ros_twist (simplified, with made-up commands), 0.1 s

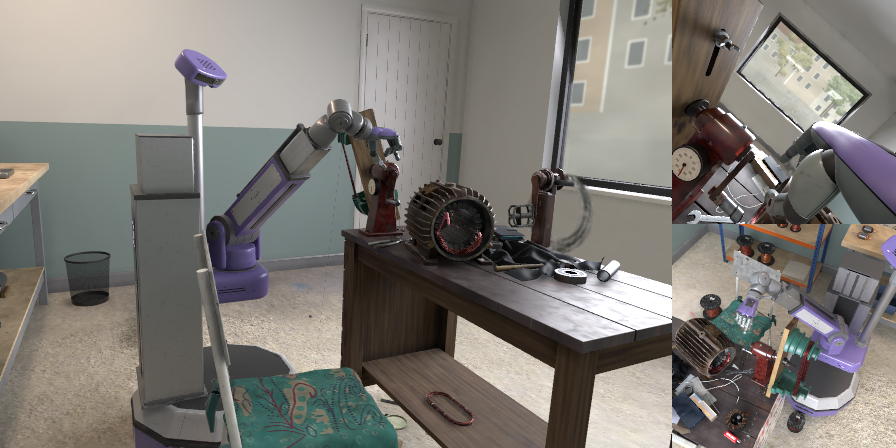R 440 -355 1032, 45 3 -89, 89 9 45, 22, tips 15 19 122, 15 76 123, 6 36 87, -9 32 78, -18 32 70. Camera -339 -1652 1130, 41 89 -19, 91 -42 3

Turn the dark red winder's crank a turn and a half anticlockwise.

twist: {linear: {x: 0.003, y: 0.005, z: 0.074}, angular: {x: 0.00, y: 0.00, z: 0.00}}
gripper: {position: 0.022}
thumb: {thumb_x: 0.000, thumb_y: 0.000, thumb_z: 0.000}
index: {index_x: 0.000, index_y: 0.000, index_z: 0.000}
middle: {middle_x: 0.000, middle_y: 0.000, middle_z: 0.000}
ring: {ring_x: 0.000, ring_y: 0.000, ring_z: 0.000}
little: {little_x: 0.000, little_y: 0.000, little_z: 0.000}
